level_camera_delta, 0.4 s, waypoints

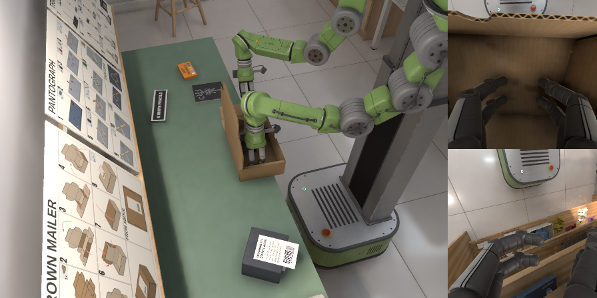R 84 1200 1320, 8 94 -34, 7 -34 -94, 66, tips 18 21 116, 18 103 129, -18 100 131, -18 17 120. L 85 1102 911, -1 100 0, 23 0 -97, 50, tips 18 34 147, 18 -33 146, -18 -35 147, -18 33 147. Base. Camera 1919, -1 76 65, 100 1 0

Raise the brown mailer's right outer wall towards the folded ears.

R509502459500501500501t500500499i500500500m500503496r500500500 L501511499500500499505t500499500i500495502m500500501r500499501 B500500500
